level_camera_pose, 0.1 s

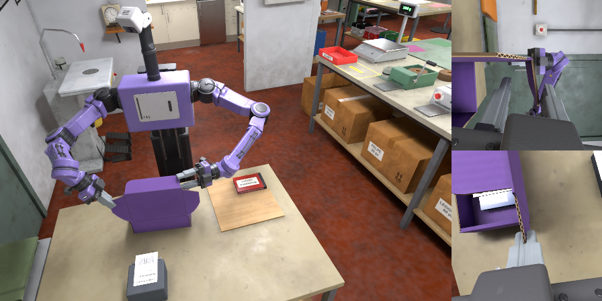R -464 780 749, 49 87 5, 12 0 -99, 2. L -208 748 824, -89 -6 -46, -3 -98 19, 40. Base. Camera 962, -3 59 81, 100 4 0
R384695437549587505512500401002 L448687456411494454497402519040 B500500500

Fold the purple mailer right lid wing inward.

R384695437550587506512500401000 L457685458406507466484405526040
